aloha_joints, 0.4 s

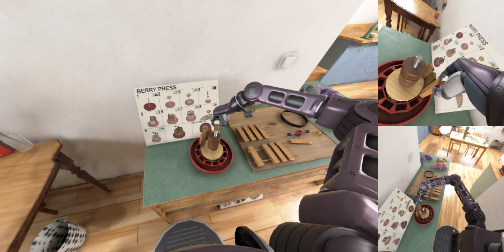R joints 98 64 -108 96 121 -51 -40, 488 -219 961, -9 6 -99, 50 87 1, 12, tips 13 23 104, 13 56 105, 5 38 53, -8 36 47, -19 35 42. Torso joints 660. Base. Camera 129 -18 1380, 67 -13 -74, -19 -98 0
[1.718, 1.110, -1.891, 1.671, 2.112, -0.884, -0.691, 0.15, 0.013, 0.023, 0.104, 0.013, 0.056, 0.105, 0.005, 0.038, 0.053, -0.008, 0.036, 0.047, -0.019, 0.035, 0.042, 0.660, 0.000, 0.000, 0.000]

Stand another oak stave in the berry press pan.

[1.705, 1.100, -1.888, 1.653, 2.117, -0.880, -0.705, 0.00, 0.015, 0.035, 0.101, 0.014, 0.045, 0.102, 0.005, 0.038, 0.053, -0.008, 0.036, 0.046, -0.018, 0.035, 0.042, 0.660, 0.000, 0.000, 0.000]
